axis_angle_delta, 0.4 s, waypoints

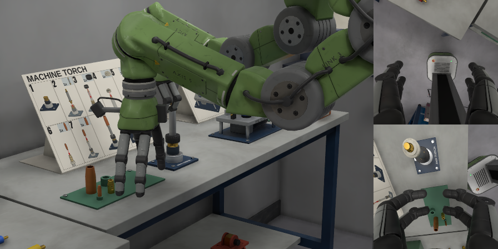R 488 -445 971, 0 -1 -100, -84 54 0, 27, tips 18 -23 130, 18 20 129, -18 21 129, -18 -20 130. L 375 101 987, 0 0 -100, 0 -100 0, 126, tips 18 74 147, 18 -74 147, -18 -74 147, -18 74 147. Base. Camera 64 1147 1363, 20 -95 -25, -98 -21 -1

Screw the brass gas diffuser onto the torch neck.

right position: 2.9 10.1 -5.5; rotation: 0.01 0.00 1.00 45.0; gripper: 2.9; thumb: 0.0 0.0 0.1; index: 0.0 0.2 0.1; middle: 0.0 0.2 0.1; ring: 0.0 -0.3 0.1
left position: 0.0 0.0 0.0; rotation: -0.95 -0.31 0.02 0.1
base: 0.0 0.0 0.0
